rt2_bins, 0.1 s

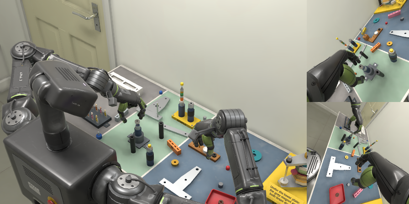R 377 -233 1003, 0 0 -100, 46 89 0, 46, tips 15 17 124, 24 77 125, 7 77 126, -10 40 66, -21 39 60. L 414 107 932, 2 -1 -100, -89 46 -2, 45, tips 15 -17 124, 24 -76 125, 6 -77 125, -10 -40 66, -21 -40 59. Base. Camera -405 -712 1926, 59 51 -62, 63 -77 -3

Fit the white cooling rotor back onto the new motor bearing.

0 128 128 128 128 128 128 134 128 128 128 128 128 128 128 128 128 128 128 128 128 128 128 125 130 129 128 128 128 135 128 128 128 128 128 128 128 128 128 128 128 128 128 128 128 128 128 128
